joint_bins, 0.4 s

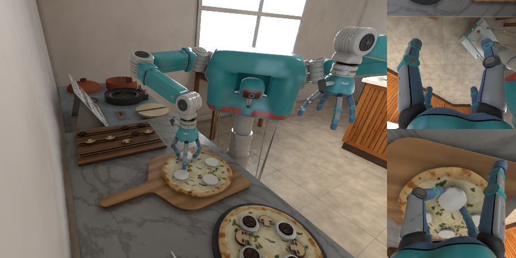R joints 78 55 -84 105 87 -75 -36, 443 -214 906, 0 0 -100, -19 98 0, 49, tips 0 -30 124, 88 0 115, 0 32 124, -88 0 115. L joints 98 63 -71 103 -70 97 -27, 435 217 1137, 0 0 -100, 0 -100 0, 126, tips 0 73 123, 73 0 123, 0 -73 123, -73 0 123. Torso joints 467. Base. Camera 1115 -53 1375, -87 -18 -46, -23 97 6

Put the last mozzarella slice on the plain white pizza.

125 126 127 126 125 131 128 94 128 125 129 126 128 131 128 133 129 129 128 129 128 128 128 128 128 128 128 255 128 128 128 128 128 128 128 128 128 128 128 128 128 128 128 128
